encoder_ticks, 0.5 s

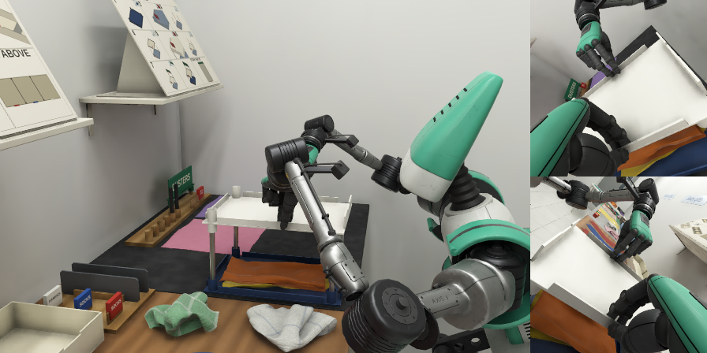R joints 115 58 -59 106 123 -68 -32, 528 -93 183, 17 32 -93, 10 94 34, 0, tips 15 42 124, 25 53 125, 7 55 125, -10 43 56, -22 42 51. L joints 114 53 -52 104 115 -82 -24, 524 117 184, 13 -15 -98, -17 97 -17, 0, tips 14 -41 123, 23 -51 124, 6 -54 126, -10 -43 56, -22 -42 50. Torso joints 59. Base. Camera 330 1161 556, 21 -94 -25, -98 -22 0
3357,2705,1379,3254,3450,1277,1686,0,15,42,124,25,53,125,7,55,125,-10,43,56,-22,42,51,3340,2656,1459,3228,3355,1119,1771,0,14,-41,123,23,-51,124,6,-54,126,-10,-43,56,-22,-42,50,59,0,0,2048

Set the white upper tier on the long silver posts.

3380,2702,1364,3248,3455,1273,1686,0,21,81,100,19,34,115,4,35,113,-10,43,56,-22,42,51,3359,2654,1446,3219,3361,1116,1772,0,21,-78,100,19,-34,115,4,-32,113,-10,-42,56,-22,-42,50,59,0,0,2048
